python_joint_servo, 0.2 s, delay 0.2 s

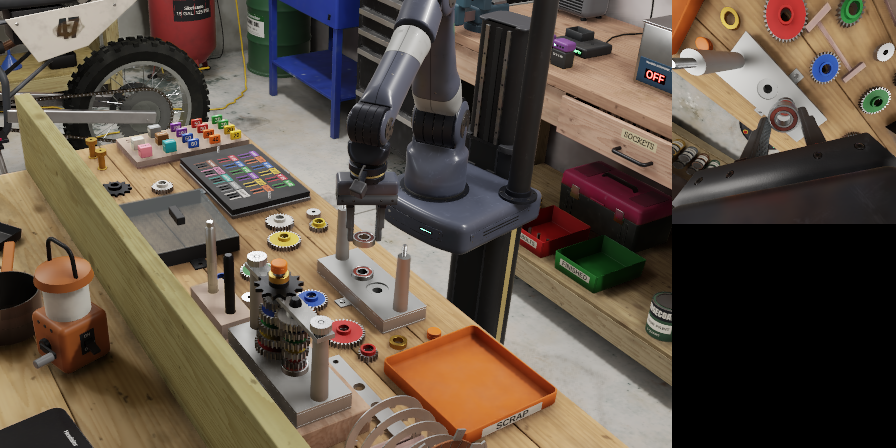R joints -25 31 85 0 64 -28, 468 188 140, 0 -1 -100, 79 -61 0, 42. Torso joints 514. Base. Camera 1472 1212 959, -59 -65 -49, -75 66 3
arm.servo_j([-0.433, 0.537, 1.488, -0.004, 1.121, -0.480])
arm.gripper.move(0.042)
torso.move(0.514)
base.move(0.000, 0.000, 0.000)

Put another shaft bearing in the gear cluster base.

arm.servo_j([-0.508, 0.663, 1.523, 0.002, 0.959, -0.364])
arm.gripper.move(0.032)
